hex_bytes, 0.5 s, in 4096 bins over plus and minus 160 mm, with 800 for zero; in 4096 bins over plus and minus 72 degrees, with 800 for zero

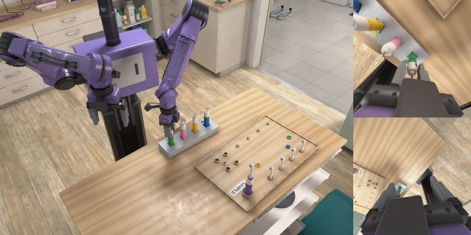R -254 638 734, 0 100 0, -99 0 13, 94. L -74 893 939, 0 100 0, -36 0 -93, 33. Base. Camera 1004, -3 65 76, 100 5 0

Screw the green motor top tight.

8008008008008008000008048087FA7F88064A1A6D800800800
